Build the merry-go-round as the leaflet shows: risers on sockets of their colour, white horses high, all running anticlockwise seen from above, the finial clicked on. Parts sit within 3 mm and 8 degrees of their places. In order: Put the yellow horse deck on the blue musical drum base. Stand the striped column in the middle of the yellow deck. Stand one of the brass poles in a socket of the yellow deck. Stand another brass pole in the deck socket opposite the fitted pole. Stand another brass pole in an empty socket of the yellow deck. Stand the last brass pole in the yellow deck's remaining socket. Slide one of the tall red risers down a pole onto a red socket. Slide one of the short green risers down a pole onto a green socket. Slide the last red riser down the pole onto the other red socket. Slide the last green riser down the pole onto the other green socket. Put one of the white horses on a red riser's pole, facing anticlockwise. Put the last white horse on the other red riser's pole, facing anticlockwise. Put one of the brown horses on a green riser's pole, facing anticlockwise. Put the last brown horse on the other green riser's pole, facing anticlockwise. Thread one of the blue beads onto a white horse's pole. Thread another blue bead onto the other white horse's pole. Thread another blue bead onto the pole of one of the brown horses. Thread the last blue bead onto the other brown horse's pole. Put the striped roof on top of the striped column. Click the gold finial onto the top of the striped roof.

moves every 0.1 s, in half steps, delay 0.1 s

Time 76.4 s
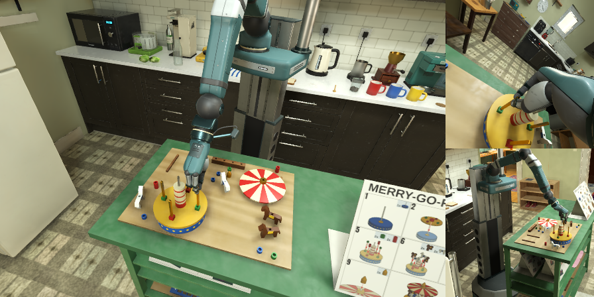C537 R486624366501600491461493408000t515539624i517555625m507545563e509500444

Rt503510497
R498502499
R500502500
R500506500
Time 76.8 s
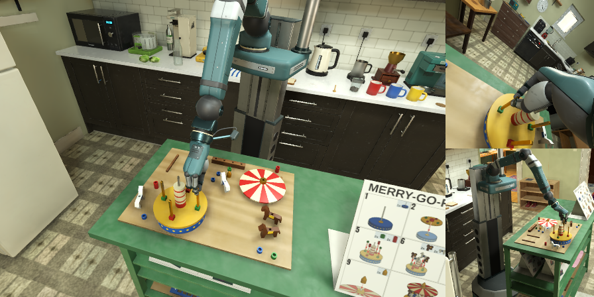C537 R486625365501600491461493408000t516539624i517555625m507545563e509501444

R500508500
R501512503
R501516506
hold
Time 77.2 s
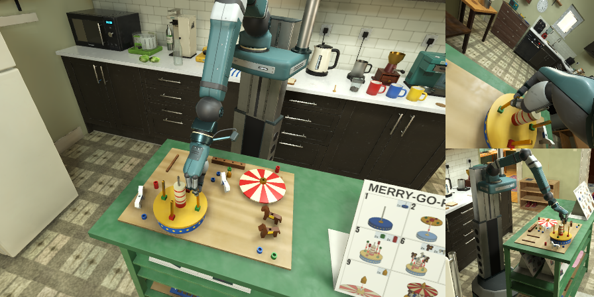C537 R486626365501600491461492408000t517539624i517555625m507545563e509503443

hold
hold
hold
R499486502
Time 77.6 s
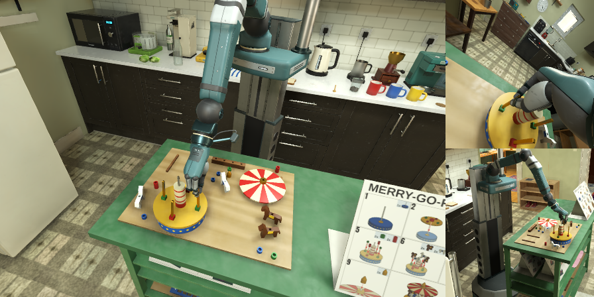C537 R486627366501600491461492408000t517539624i517555625m507545563e509503443

R499468502
R498450499
R498448499
R498464499
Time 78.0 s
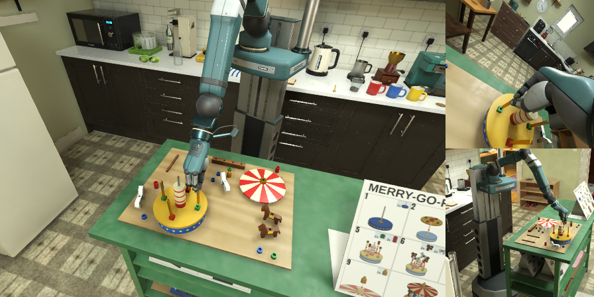C537 R486620366501600491461492408000t517540624i517554625m507545563e510497446

hold
hold
hold
R502524501501496503500t500508497i501491497
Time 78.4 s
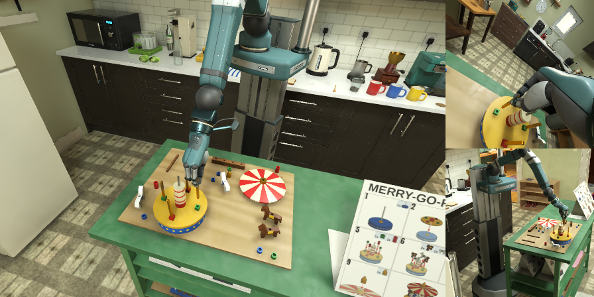C537 R486617366501600491461493408000t518541624i517553625m507545563e510496447

R502544501501494506500
R503544499502494504500
R501526498501496503500
R502514501
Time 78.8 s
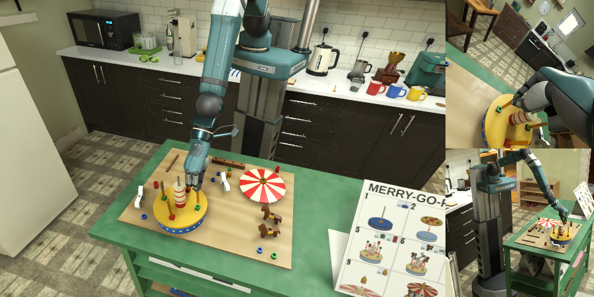C537 R486624366499600492464493407000t517541624i517553625m507545563e509500444

R499508502
hold
R498504499
R498504499
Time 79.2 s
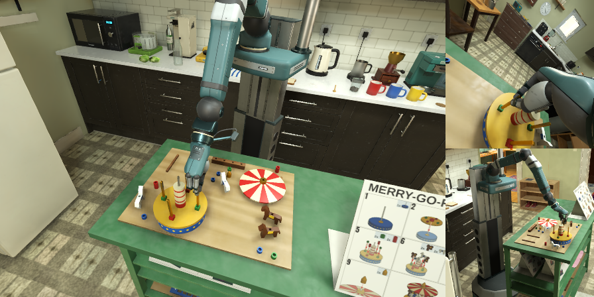C537 R486626366499600492465492407000t517540624i517554625m507545563e509502444

R500504500
R499504502
R500506500
R499512502
